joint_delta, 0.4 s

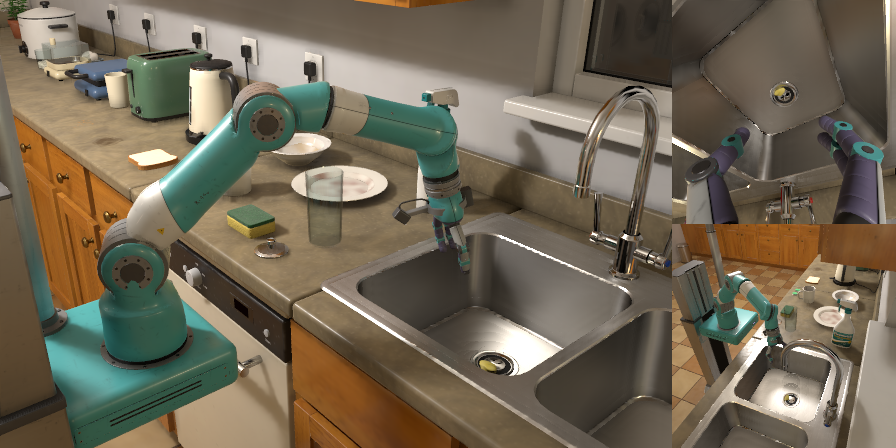R joints 28 38 68 -20 70 -109, 523 -246 242, 21 -12 -97, 47 88 0, 69, tips 0 -42 122, 10 41 123, -10 41 123. Torso joints 524. Camera -276 -915 777, 57 71 -42, 78 -63 0

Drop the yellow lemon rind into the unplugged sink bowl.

R501449501466604461501t500500500i500500500m500500500
